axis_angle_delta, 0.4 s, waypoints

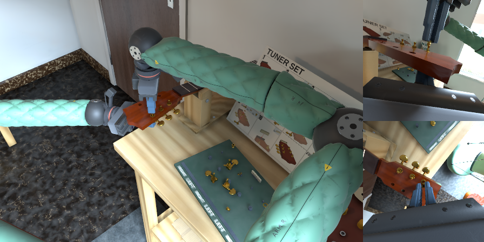R 676 118 1044, 0 0 -100, -90 -43 0, 9. L 676 127 973, 6 -99 16, -100 -7 0, 0. Base. Camera 73 -295 1719, 62 33 -71, 46 -89 -1

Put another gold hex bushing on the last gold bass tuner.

right position: -0.1 -0.1 -0.1; rotation: -0.83 -0.41 -0.39 0.1; gripper: 0.0
left position: 0.0 0.0 0.3; rotation: -1.00 -0.06 0.00 0.8
base: 0.0 0.0 0.0
